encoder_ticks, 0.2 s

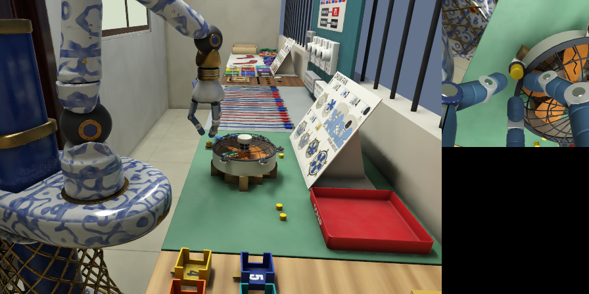R joints -50 1 2 125 0 54 35, 257 258 941, 0 0 -100, 95 30 0, 20, tips 0 -18 146, 15 9 147, -15 9 146. Torso joints 455. Base. Camera 613 -569 1256, -33 87 -38, 93 36 1
1477,2055,2075,3470,2049,2667,2447,20,0,-18,146,15,9,147,-15,9,146,455,0,0,2048

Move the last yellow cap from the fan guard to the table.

1477,2078,2078,3490,2048,2624,2445,20,0,-18,146,15,9,147,-15,9,146,455,0,0,2048
